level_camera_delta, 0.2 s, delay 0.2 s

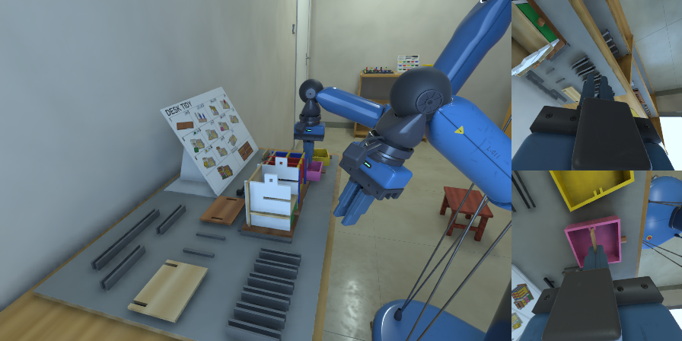R 165 376 902, 0 100 0, 95 0 -31, 3. L 151 288 429, -33 94 11, 42 25 -87, 12. Base. Camera 1267, -1 42 91, 100 4 0

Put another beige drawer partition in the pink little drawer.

R500506500500500500497 L500500500 B500500500
